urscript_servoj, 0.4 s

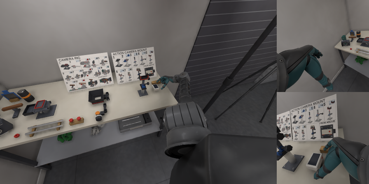R joints -26 31 102 56 74 -79 -21, 19 -830 900, 67 26 -70, 36 -93 -1, 60, tips 15 -4 125, 15 97 125, 6 43 74, -10 40 66. L joints 79 24 -47 93 47 -94 48, 632 81 1276, 13 -15 -98, -99 5 -14, 96, tips 15 12 123, 21 -106 124, 4 -106 125, -13 -107 122. Torso joints 405. Base. Head -86 46. Camera 166 -80 1571, 5 -69 -72, -100 -7 0
servoj([-0.4616, 0.5495, 1.7855, 0.9693, 1.2959, -1.3731, -0.3615]) # right
rq_move(97) # right
set_thumb([0.015, -0.004, 0.125]) # right
set_index([0.015, 0.097, 0.125]) # right
set_middle([0.006, 0.043, 0.074]) # right
set_ring([-0.010, 0.040, 0.066]) # right
servoj([1.3719, 0.4257, -0.8241, 1.6281, 0.8152, -1.6338, 0.8370]) # left
rq_move(0) # left
set_thumb([0.015, 0.012, 0.123]) # left
set_index([0.021, -0.106, 0.124]) # left
set_middle([0.004, -0.106, 0.125]) # left
set_ring([-0.013, -0.107, 0.122]) # left
set_torso([0.405])
set_base([0.000, 0.000, 0.0000])
set_head([-1.5002, 0.8061])

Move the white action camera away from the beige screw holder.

servoj([-0.4261, 0.5342, 1.7558, 0.9598, 1.2847, -1.3406, -0.3847]) # right
set_ring([-0.010, 0.040, 0.065]) # right
set_base([0.000, 0.000, -0.0003])
set_head([-1.4973, 0.8065])
